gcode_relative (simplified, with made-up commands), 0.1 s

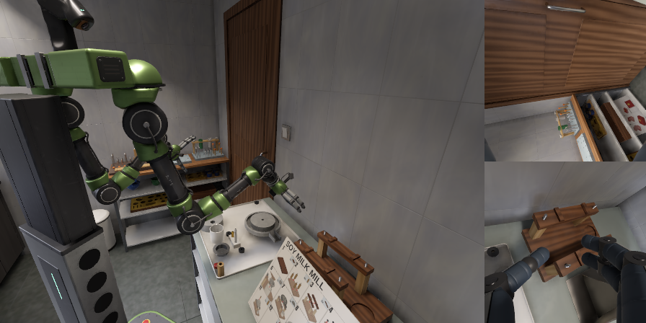R 456 -616 282, -1 -78 -63, -74 -42 53, 37, tips 0 -28 145, 12 27 147, -12 27 146. L 598 58 371, 90 -28 -33, -30 14 -94, 126, tips 0 103 127, 12 -102 129, -12 -102 129. Base. Camera -381 -786 805, 83 43 -36, 46 -89 -1

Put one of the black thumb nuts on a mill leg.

T1 G91 G1 X8.0 Y8.2 Z3.2 A-3.1 B2.3 C5.0 S37.3
